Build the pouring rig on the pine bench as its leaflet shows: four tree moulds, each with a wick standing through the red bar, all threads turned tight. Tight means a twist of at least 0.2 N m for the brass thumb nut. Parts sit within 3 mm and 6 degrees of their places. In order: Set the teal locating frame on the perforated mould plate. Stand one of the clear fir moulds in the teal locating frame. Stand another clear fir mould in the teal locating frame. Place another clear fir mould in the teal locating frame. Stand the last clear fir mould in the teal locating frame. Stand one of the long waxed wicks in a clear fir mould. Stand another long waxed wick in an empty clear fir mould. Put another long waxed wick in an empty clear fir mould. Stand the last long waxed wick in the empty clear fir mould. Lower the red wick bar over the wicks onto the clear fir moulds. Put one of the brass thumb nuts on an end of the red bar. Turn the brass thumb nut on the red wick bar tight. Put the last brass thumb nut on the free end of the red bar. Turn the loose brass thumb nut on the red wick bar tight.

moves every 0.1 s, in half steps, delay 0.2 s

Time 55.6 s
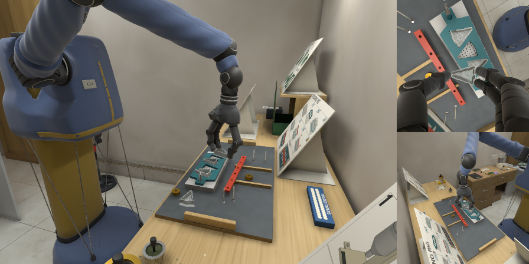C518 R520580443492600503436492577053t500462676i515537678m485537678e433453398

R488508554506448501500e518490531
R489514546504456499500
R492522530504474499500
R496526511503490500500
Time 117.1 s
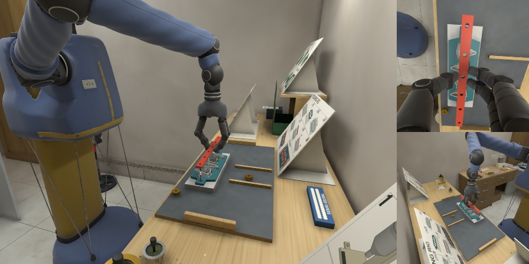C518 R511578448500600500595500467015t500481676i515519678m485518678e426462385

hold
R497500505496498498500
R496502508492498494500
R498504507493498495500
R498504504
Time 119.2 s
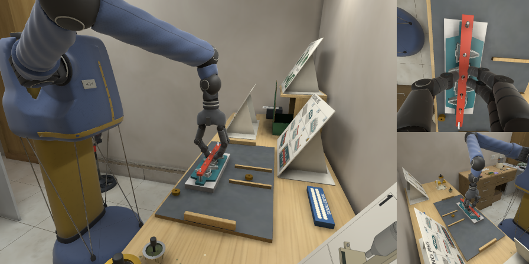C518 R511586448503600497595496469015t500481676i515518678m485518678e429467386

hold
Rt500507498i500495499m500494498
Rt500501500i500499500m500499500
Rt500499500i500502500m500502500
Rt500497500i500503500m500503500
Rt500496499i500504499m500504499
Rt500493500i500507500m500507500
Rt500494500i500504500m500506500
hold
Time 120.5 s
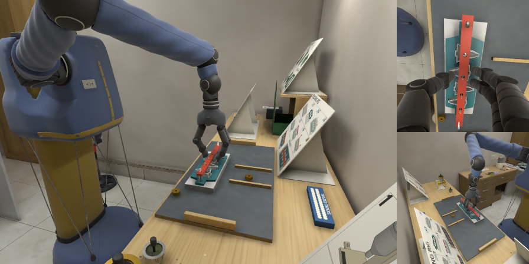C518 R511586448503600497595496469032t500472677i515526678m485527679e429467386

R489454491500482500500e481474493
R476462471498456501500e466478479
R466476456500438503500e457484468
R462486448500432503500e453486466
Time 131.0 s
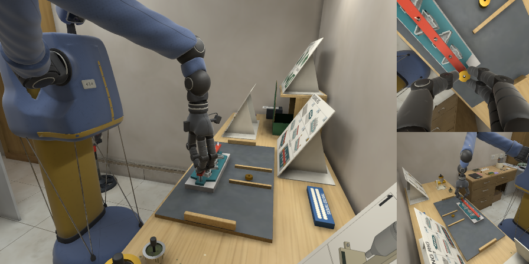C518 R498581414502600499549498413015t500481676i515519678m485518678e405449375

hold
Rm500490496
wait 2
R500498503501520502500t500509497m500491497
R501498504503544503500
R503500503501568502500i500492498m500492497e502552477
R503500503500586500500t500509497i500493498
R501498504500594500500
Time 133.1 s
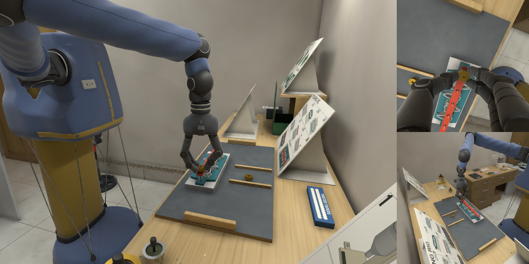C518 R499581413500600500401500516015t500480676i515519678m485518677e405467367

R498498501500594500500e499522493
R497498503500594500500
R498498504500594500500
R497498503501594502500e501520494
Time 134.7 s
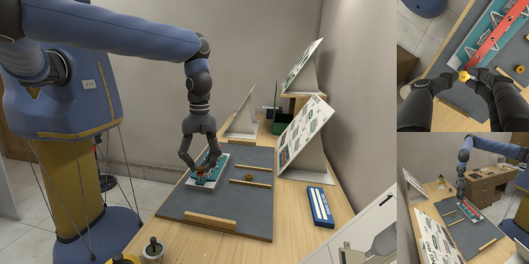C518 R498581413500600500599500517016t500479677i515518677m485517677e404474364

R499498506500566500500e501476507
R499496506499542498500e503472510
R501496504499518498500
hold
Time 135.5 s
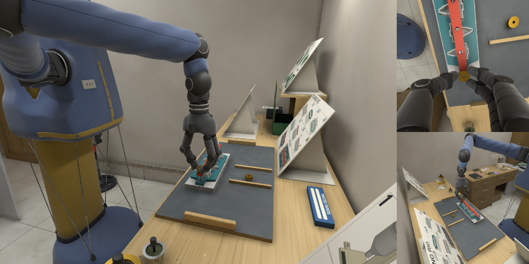C518 R498581413500600500586500449016t500480677i515518677m485518677e404471365

R500494503500456500500t500498500i500502500m500502500
R498494501500432500500t500497500i500503500m500504500e499482506
R498494501502414499500t500497500i500503500
R498494501502406499500i500502500m500502500e499484506
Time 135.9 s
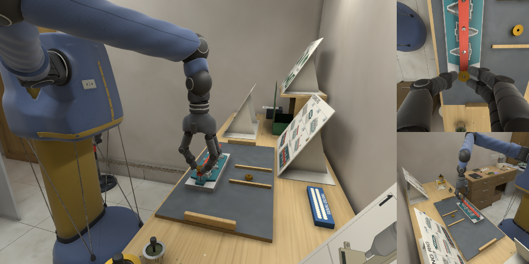C518 R498581413500600500594500465019t500478677i515520678m485519678e404466367

R499496498500406500500
R500496500500408500500i500501500m500501500e505482509
R501498502500410500500m500502500
R501496502499412498500e501498502
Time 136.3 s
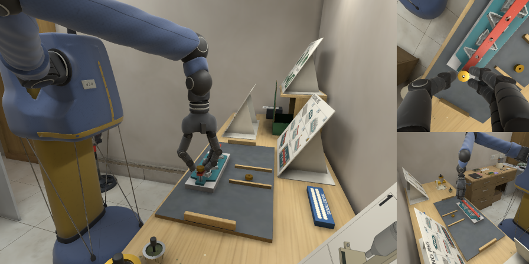C518 R498581413500600501595500532024t500475677i515522678m485522678e404461369

R501496502500410497500
R500496500500408500500
R501496502500406500500e509480514
R500498503500404500500
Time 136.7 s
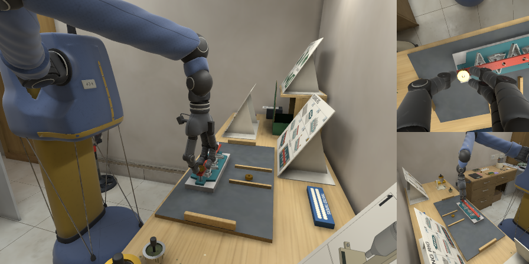C518 R499581413500600500553500585026t500475677i515523678m485524678e404459370

R500496503500402500500i500501501e506478513
R500496503500402500500
R501496504502402499500e506478516
R501496504502402499500
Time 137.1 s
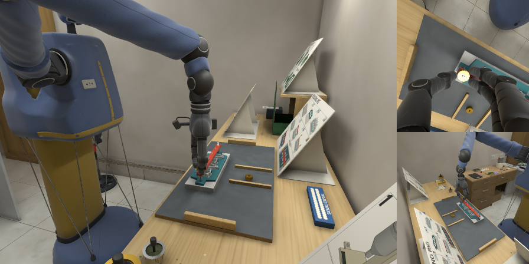C518 R499581413499600500482500598026t500475677i515523678m485524678e406454373

R499496506500402497500
R498498504499402498500e507476518
R498496504499402498500
R499496506500402500500e508476519
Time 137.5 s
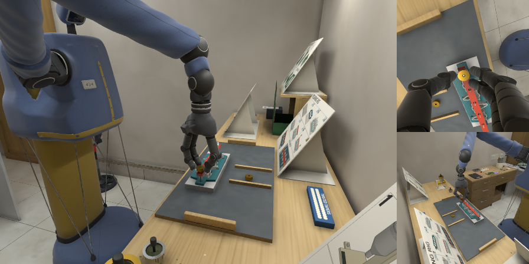C518 R499581413500600500420500560026t500475677i515524679m485524678e406448376

R498496504500402500500
R498496504502402499500e507474520
R498498504502402499500
R498496504502402499500
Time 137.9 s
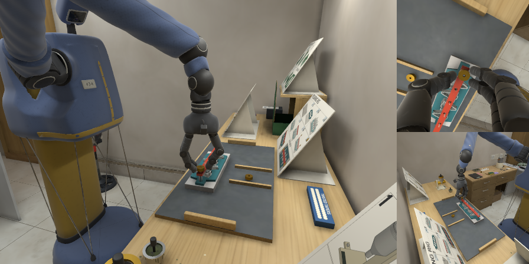C518 R499580413500600499401500489026t500475677i515524679m485524678e408442381

R495496504500402500500e506476523
R497496503500402500500
R498496504502404499500e504486515
R497496503502406499500e500500500
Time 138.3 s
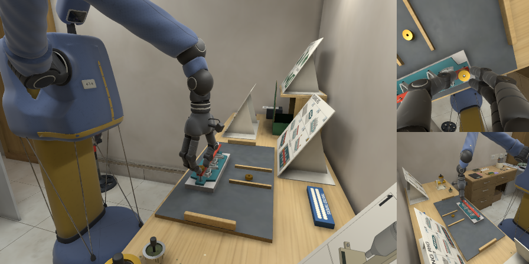C518 R499581414500600500435500424026t500475677i515524679m485524678e409435386

R496496501500406497500e501506494
R497498503499406498500e502506496
R497500503500418500500e501518489
R497500503500436500500e497534474
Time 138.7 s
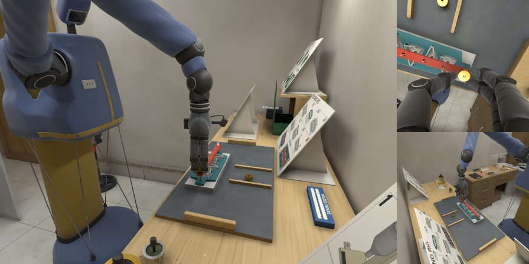C518 R499580414500600500502500400026t500475677i515524679m485524678e409433388

R497498500500462500500e497532474
R498498501500484500500
hold
hold
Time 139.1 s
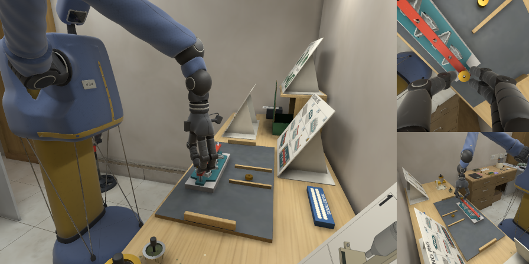C518 R498581414500600500548500412026t500475677i515524679m485524678e408437384

R498496504500502500500t500502500i500498500
R498498504500504500500t500506500i500494500m500496501e502516490
R498498501500508500500e502524483
R500498500500524500500t500506499i500494499m500495500e500524484
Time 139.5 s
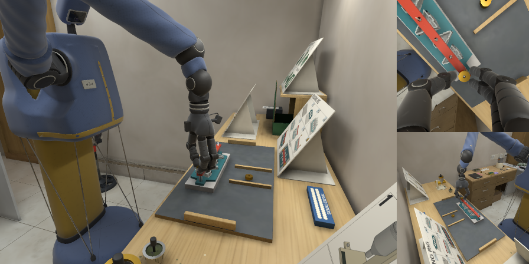C518 R498581414500600500550500413026t500475677i515524679m485524678e408437384

R500496503500544500500t500502499i500498499m500499499
R500496503498568501500t500506498i500497499m500497499
R500496503498588501500t500508497i500494498m500495498
R500498503500598500500t500510496i500492497m500493498
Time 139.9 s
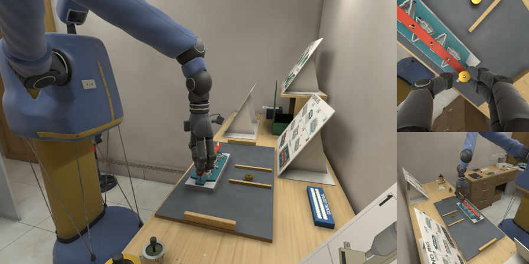C518 R499581414500600500533500405018t500480677i515519678m485521678e407441381

R501498502500598500500t500510496e502530483
R500496500498598501500t500510496i500491497m500493498
R500496503498598501500i500492497
R498496501498598501500
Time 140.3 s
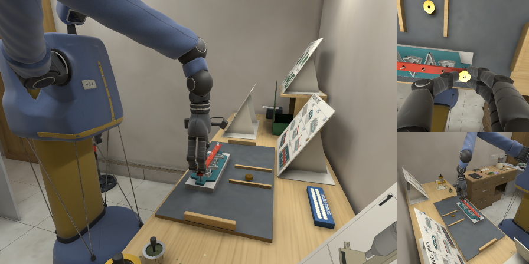C518 R499581414500600500464501407016t500481676i515519678m485520678e406447377

R498496501500598500500e501530486
R498496501500598500500
R498496501498598501500
R498496501498600501500e504524492
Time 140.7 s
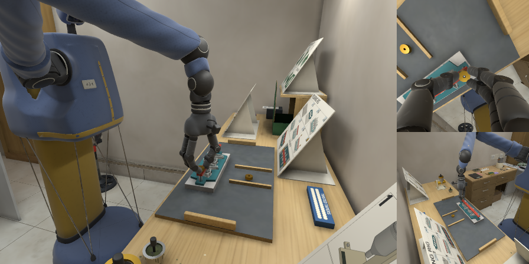C518 R499581413500600500410500457016t500481676i515518678m485519678e406453373

R497496503498600501500
R497496503498598501500
R497496503500598500500e501528489
R497496503500598500500
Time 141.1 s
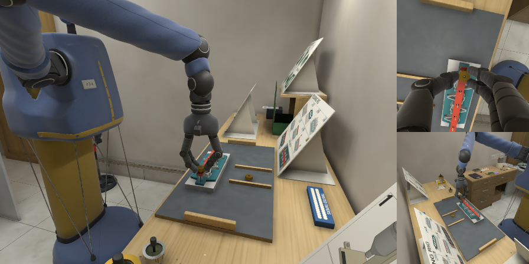C518 R499581413500600500405500530016t500481676i515518678m485519678e406458371

R497496503500596500500
R498496504498596501500e502524493
R498496504498594501500
R498496504500594500500e502524493
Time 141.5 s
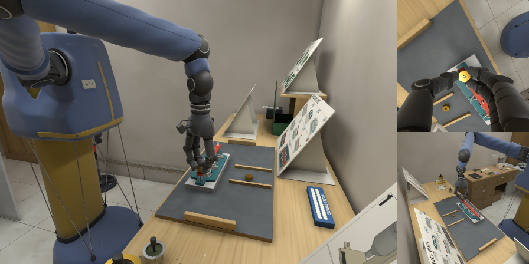C518 R499581412500600500450500587016t500481676i515518678m485519678e405464368

R498496504500594500500
R498496504500594500500e499522493
R499496506500594500500
R499496506500594500500e501520494
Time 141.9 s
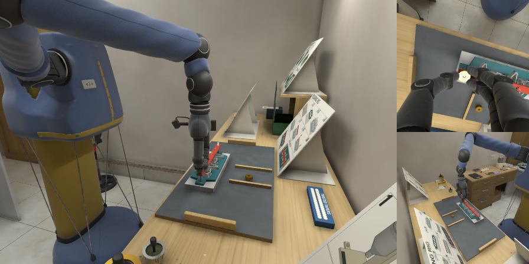C518 R498581412500600500520500598016t500481676i515518678m485519678e404468366

R499496506500594500500
R499496506500594500500
R501496504500594500500e501520494
R501496504500594500500
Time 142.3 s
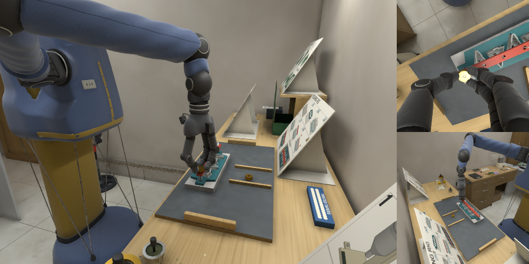C518 R498581413500600500580500560016t500481676i515518678m485519678e404471365

R501496504500594500500e503518497
R501496504500592500500
R501496504500578500500e503494503
R501496504500560500500e499466508
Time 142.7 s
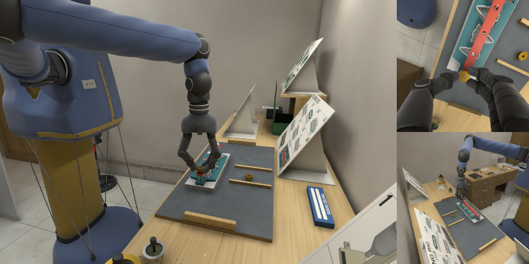C518 R498581413500600500600500493016t500480676i515518678m485519678e404475364

R500496503499534498500
R500496503499512498500e500490503
Rt500508497i500495499m500497499
hold
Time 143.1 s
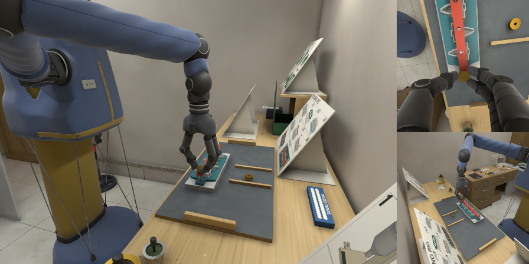C518 R498581414500600500587500450015t500480676i515518678m485519678e404471365

hold
R501496502500498500500t500503499i500498499m500498499
R501496502500494500500t500499500i500500499m500500499e502486506
R498496501500478500500t500498500i500502500m500502500e502468512
R498494501500460500500t500497500i500503500m500504500
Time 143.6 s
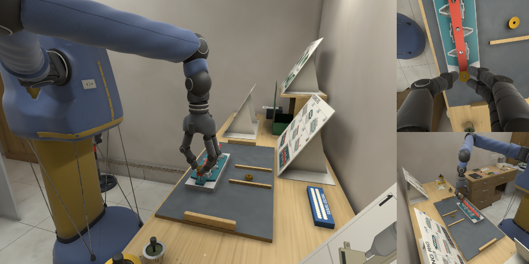C518 R498581414500600500586500449016t500480677i515518678m485519678e404470365

R498494501500438500500t500497500i500504500e501482507
R500494500500418500500m500503501
R497494500500408500500e499482506
R498496501502406499500m500501500
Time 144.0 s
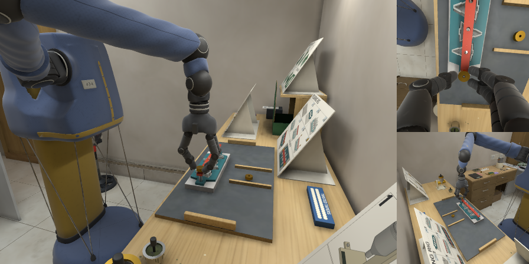C518 R498581413500600500597500477023t500477677i515521678m485522678e404464368

R498496501502406499500i500501500e504486507
R500498500500410500500
R501496502499414498500e505500503
R501496502499412498500
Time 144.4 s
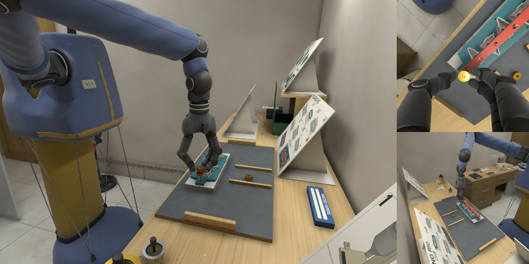C518 R498581413500600501589500546026t500475677i515523678m485524678e404460369

R500496500500408500500e505486509
R501496502500406500500
R501496504500404500500e506480513
R501496504502402499500
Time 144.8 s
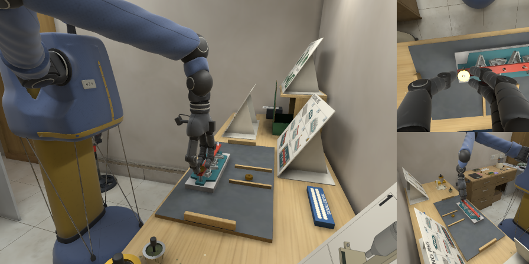C518 R499581412500600500540500592026t500475677i515524678m485524678e405457371

R500496503502402499500e504476515
R500498503499402498500
R501496504499402498500
R498496504500402500500e508480516
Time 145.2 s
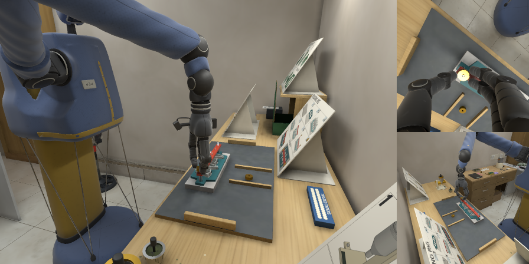C518 R499581413499600501468499595026t500475677i515524678m485524678e406452374

R498496504500402500500
R500496503502402499500e507476518
R499498506502402499500
R499496506502402499500
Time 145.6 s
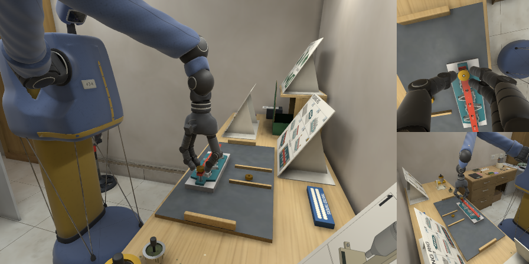C518 R499580413499600500412500547026t500475677i515524678m485524678e407446378

R497496505499402498500e508476522
R497496503499402498500
R498494504502402499500e508474525
R497496503502402499500
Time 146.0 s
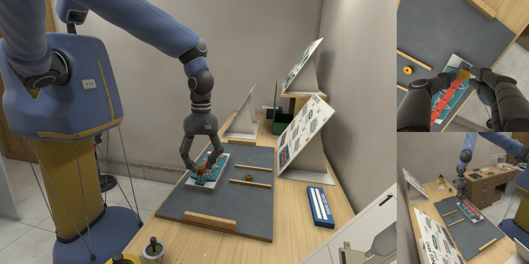C518 R499581413500600500403500475026t500475677i515524678m485524678e408440382

R497496503500402500500
R495498504500404500500e507490512
R497496503502406499500e500502500
R496498501502406499500e499506496
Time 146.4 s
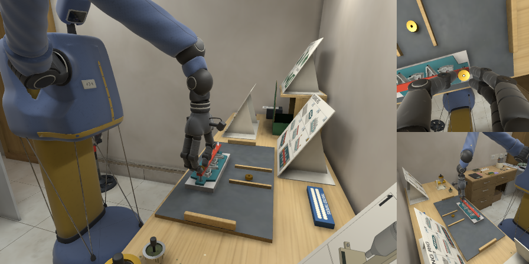C518 R499580414500600500447500415026t500475677i515524678m485524678e409433388

R497498503500406500500e502508496
R498498504500414500500e501514489
R497500503500432500500e498530476
R497500500500456500500e494532471
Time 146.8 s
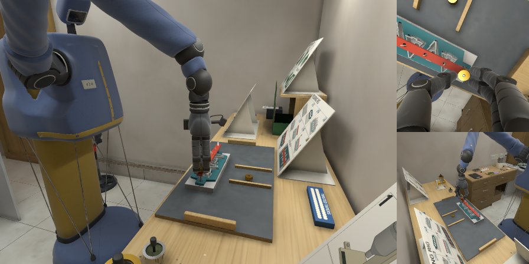C518 R499580414500600500516500401026t500475677i515524678m485524678e409433388

R498498501500480500500
hold
hold
hold
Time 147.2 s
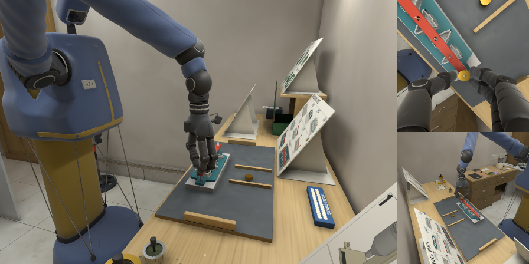C518 R498581413500600500550500413026t500475677i515524678m485524678e408437384

R500498503500504500500t500506500i500495500m500496500e500518487
R498498501500508500500e497524481
R498498501500524500500t500506500i500495500m500496500
R500496503500544500500t500501500i500501500m500496500
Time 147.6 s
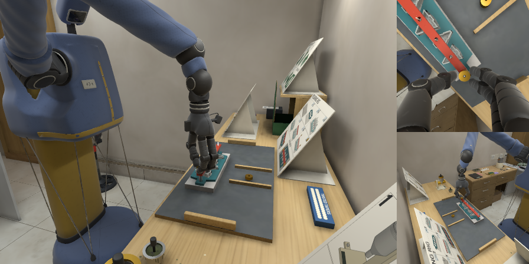C518 R498581414500600500549500413024t500476677i515523678m485523678e408438383

R500498503498568501500t500502499i500499500m500499500
R503498503497588500500t500506498i500496499m500497499
R501498502499598498500t500509496i500492497m500495498e500532482
R501498502500598500500t500511496i500491497m500494498
